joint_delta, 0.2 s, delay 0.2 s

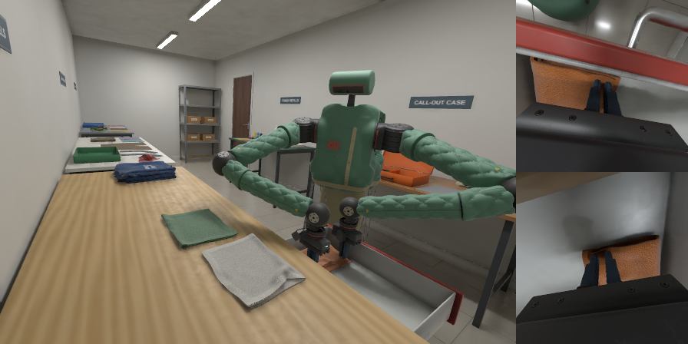R joints 72 27 -99 109 69 -79 -68, 631 25 709, 0 0 -100, -47 -88 0, 13. L joints 77 44 -111 131 61 -74 65, 488 118 709, 0 0 -100, 47 88 0, 8. Torso joints 635. Base. Camera 1466 208 1264, -86 -45 -24, -48 88 6

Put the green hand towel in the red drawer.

R538513528529545466501535 L552501526526567475501540 B500500500
